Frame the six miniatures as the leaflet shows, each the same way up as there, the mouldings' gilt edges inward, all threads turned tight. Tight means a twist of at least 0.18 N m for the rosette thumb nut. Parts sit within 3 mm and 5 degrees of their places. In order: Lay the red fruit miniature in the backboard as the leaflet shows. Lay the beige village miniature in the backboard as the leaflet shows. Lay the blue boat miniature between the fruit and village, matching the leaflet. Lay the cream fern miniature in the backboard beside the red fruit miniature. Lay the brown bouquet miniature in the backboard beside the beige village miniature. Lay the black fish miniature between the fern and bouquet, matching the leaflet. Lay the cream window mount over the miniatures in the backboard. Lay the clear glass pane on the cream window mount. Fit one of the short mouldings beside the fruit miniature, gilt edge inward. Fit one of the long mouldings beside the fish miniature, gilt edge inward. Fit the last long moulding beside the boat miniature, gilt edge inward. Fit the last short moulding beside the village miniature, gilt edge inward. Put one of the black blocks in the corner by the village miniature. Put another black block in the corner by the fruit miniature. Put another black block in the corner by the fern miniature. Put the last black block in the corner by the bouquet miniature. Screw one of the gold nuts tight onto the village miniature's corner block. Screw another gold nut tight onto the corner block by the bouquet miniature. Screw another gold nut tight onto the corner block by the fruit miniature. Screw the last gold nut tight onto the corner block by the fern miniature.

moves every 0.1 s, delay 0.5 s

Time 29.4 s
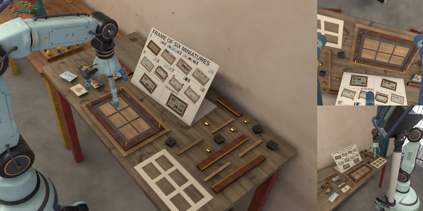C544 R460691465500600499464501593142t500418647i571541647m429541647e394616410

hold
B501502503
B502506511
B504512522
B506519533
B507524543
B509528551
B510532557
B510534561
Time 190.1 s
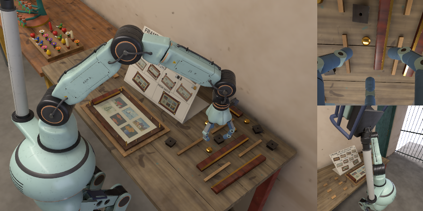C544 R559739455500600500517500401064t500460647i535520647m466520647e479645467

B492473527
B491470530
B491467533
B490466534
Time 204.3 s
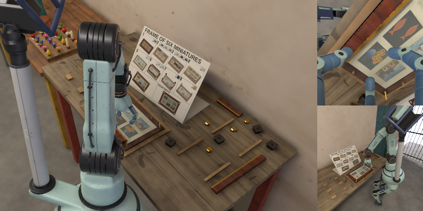C544 R469748480500600499560501580064t500460647i535520647m466520647e464618428

R549501468500482499500
R548501468499482499500
R549501467499481499500
R549501468499481498500
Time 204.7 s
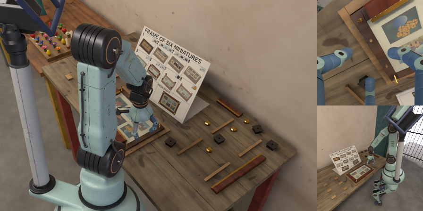C544 R489748466500600499536501593064t500460647i535520647m466520647e463616421

R549501467499482498500
R549501467499482499500
R549501468499482499500
R549501468499481499500
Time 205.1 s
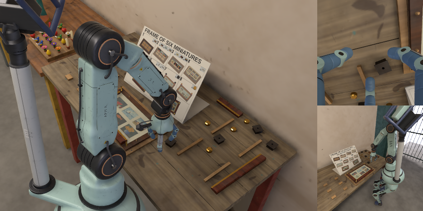C544 R510748452500600500509500600064t500460647i535520647m466520647e464617423

R548501467499481499500
R548501468499482499500
R547501469499482499500
R544504471499484499500
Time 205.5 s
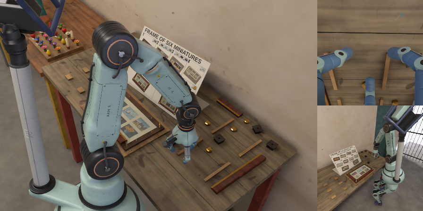C544 R530748438500600501482499598064t500460647i535520647m466520647e474619426

R530511479499489499500
R516517489499494499500
R506512496
R502504499
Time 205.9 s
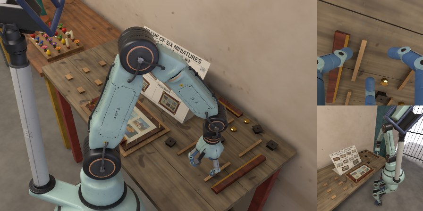C544 R550748423500600501455499589064t500460647i535520647m466520647e488622425

R500501500500500500500
hold
hold
R509503507
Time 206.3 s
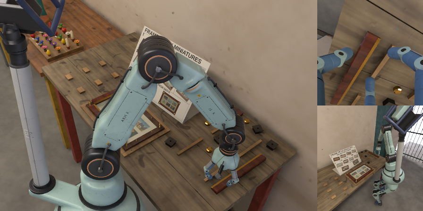C544 R561753416500600500443500582064t500460647i535520647m466520647e501627423

R518507515
R526510520500499500500
R529511523
R530511524
R528511523
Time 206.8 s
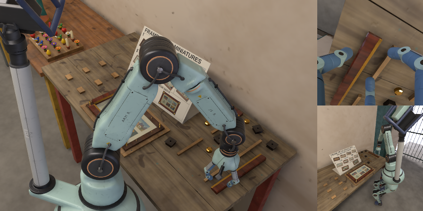C544 R561753416500600500443500582064t500460647i535520647m466520647e502628422

R521512517500499499500
R514513511
R507512505
R502510501
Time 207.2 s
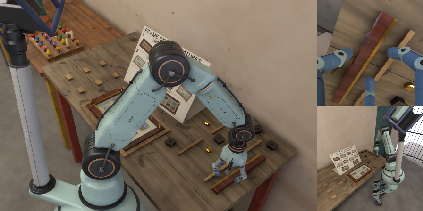C544 R572757423500600500442500582064t500460647i535520647m466520647e510634425

R500507500
R500505500
R499503500
R499502500
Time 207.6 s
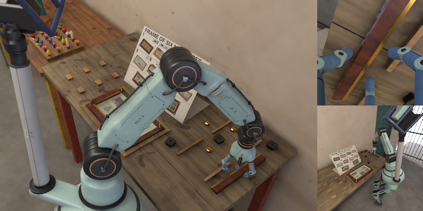C544 R582762431500600500442500581064t500460647i535520647m466520647e518641429

hold
hold
Rt500513499i490494500m510494500
hold
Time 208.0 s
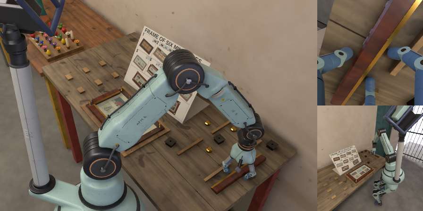C544 R582766431500600500442500581064t500460647i535520647m466520647e520643429

Rt500513500i489494500m511494500
Rt500501500i498499500m501499500
Rt500503498i497498498m504497498
Rt500504498i497497498m504496498
Rt500507498i495496498m506495498
